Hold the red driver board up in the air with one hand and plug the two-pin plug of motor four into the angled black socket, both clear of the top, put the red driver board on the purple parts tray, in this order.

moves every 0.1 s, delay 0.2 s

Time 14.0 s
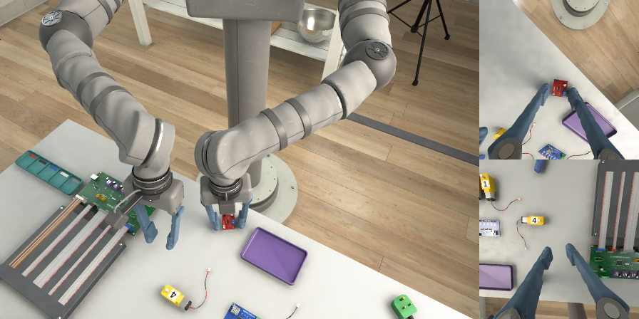C552 R456665323493598480405500530030e409596402 L490680341500600500600500509042e559603386

L500500500500500500460
L500500500500500500460
L500500500500500500460
hold
L500500500500500500461
hold
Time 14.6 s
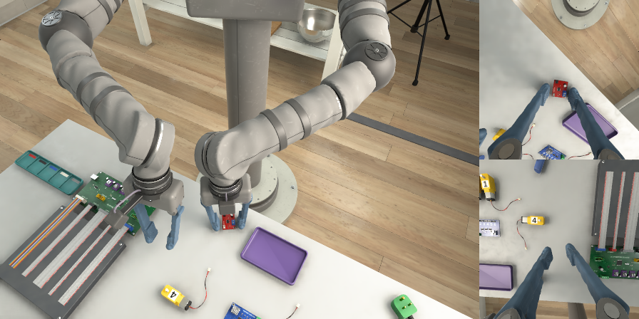C552 R456665323493598480405500530030e409596402 L490681341500600500600500509040e559603386

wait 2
L500498500
L500495500500498500500
L501492500500492500500
L501490500500483500500
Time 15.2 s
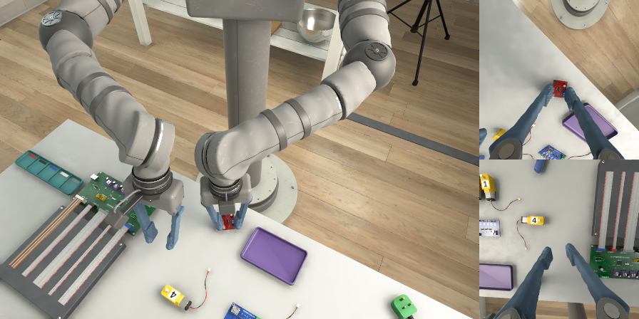C552 R456665323493598480405500530030e409596402 L490681341500600500600500509026e559603386

L502490500500473500500e503503501
L502491501500466500500e502505502
L502494501500462500500e502508502
L502497502500460500500
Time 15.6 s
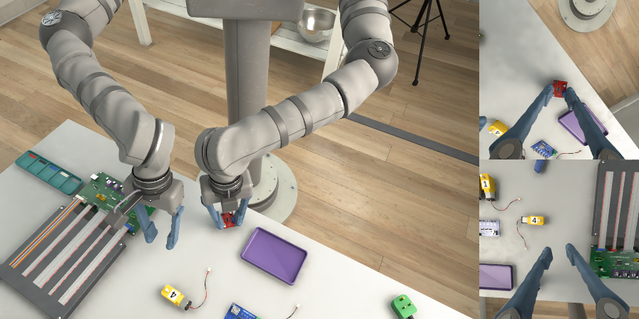C552 R456665323493598480405500530030e409596402 L490677341500600500596500530026e560603386

L501499502500459500500
L501501502500459500500e501503501
L501503502500459500500e501503501
L501505502500460500500
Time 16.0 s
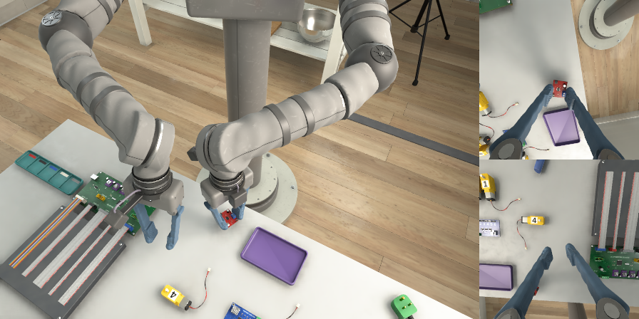C552 R456665323493598480405500530030e409596402 L491676341500600500576500565026e561605386

L501508502500465500500
L501511501500472500500e499504501
L500511500500483500500
L500508500500491500516
